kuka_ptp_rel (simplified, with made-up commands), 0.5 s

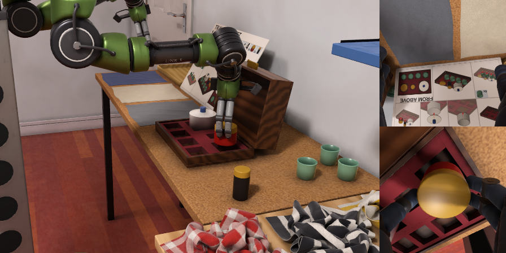R joints 19 -11 103 36 -74 114, 425 -272 860, 0 0 -100, -73 -68 0, 52, tips 0 -35 145, 12 35 146, -12 34 147. L joints -7 -9 124 -31 -85 -113, 470 218 998, 22 -13 -97, 50 87 0, 126, tips 0 75 145, 12 -74 147, -12 -74 147. Torso joints 741. Base. Camera -286 -1079 1263, 55 75 -35, 81 -58 3

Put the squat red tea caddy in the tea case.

R: PTP_REL {A1 -0.05, A2 0.08, A3 -0.49, A4 0.06, A5 0.35, A6 -0.20}
R: GRIP(37.2)
